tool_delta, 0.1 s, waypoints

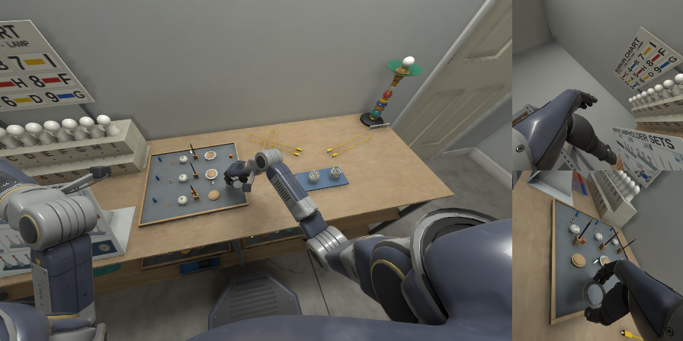R -77 639 400, -3 100 2, -91 -4 41, 54, tips 15 12 124, 24 80 125, 6 81 125, -10 41 61, -21 40 56. L -517 319 201, -76 62 20, 53 77 -36, 96, tips 15 12 123, 21 -106 124, 4 -106 125, -13 -107 122, -28 -104 102. Base. Head -11 53. Camera 711, 0 80 59, 100 0 0

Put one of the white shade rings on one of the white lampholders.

R481475495501501501486t500503500i499498500m500498500r500499501l500499502 L500500500 B500500499 E495500
